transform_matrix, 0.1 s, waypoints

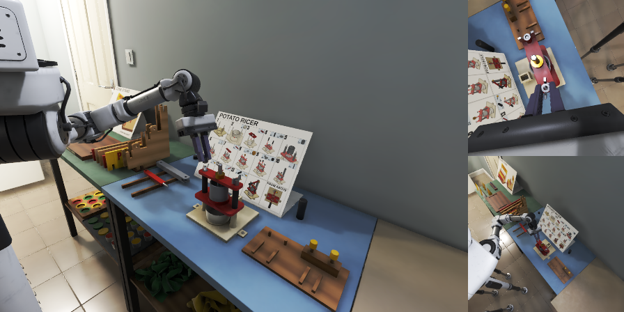R 583 -138 197, -17 -39 -91, -91 41 0, 15. Base. Camera 66 -458 456, 85 37 -38, 42 -91 6
matrix: -0.367 -0.914 -0.171 0.583 -0.829 0.405 -0.386 -0.138 0.422 0.000 -0.907 0.197; gripper: 0.015
base: 0.000 0.000 0.000

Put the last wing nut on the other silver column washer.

matrix: -0.367 -0.915 -0.170 0.583 -0.830 0.404 -0.385 -0.138 0.421 -0.001 -0.907 0.193; gripper: 0.000
